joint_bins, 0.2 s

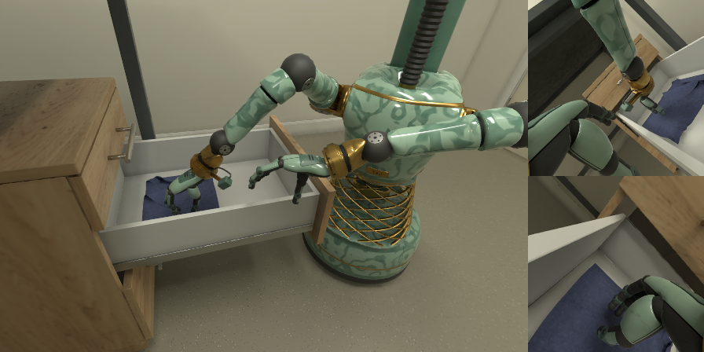R joints 123 2 -32 91 30 -6 10, 458 -389 357, 1 -1 -100, 62 -79 1, 25, tips 13 21 105, 18 58 105, 3 58 105. L joints 117 2 65 89 55 14 -110, 422 -170 483, 22 -39 -89, -43 78 -45, 81, tips 13 10 103, 18 -89 104, 3 -89 105. Torso joints 128. Camera 804 -10 820, -73 -36 -59, -47 88 4

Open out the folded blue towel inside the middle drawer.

100 102 85 112 151 87 178 78 128 128 128 128 128 128 128 128 128 128 128 128 128 128 128 128 255 128 128 128 128 128 128 128 128 128 128
